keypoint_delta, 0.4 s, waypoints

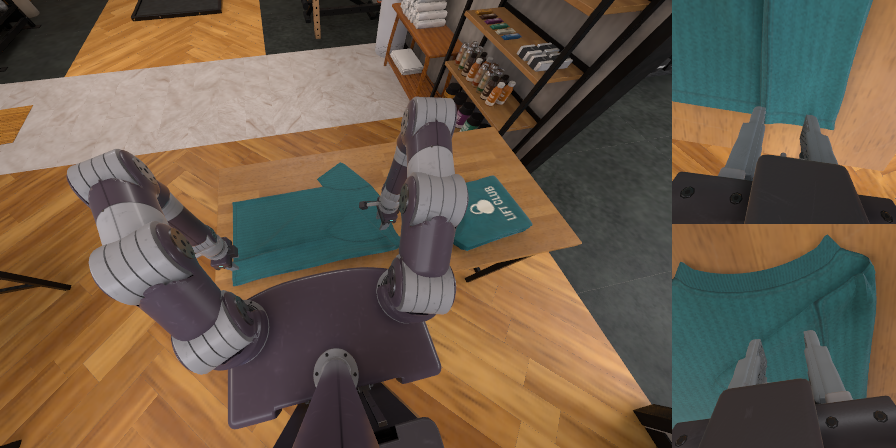R 183 796 415, 1 100 1, 19 1 -98, 39. L -375 797 249, 0 100 1, 20 1 -98, 36. Base. Camera 869, 0 89 45, 100 0 0

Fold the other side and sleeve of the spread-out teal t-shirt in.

R438501640498501498499500498 L495501605501498495501500495 B500500500
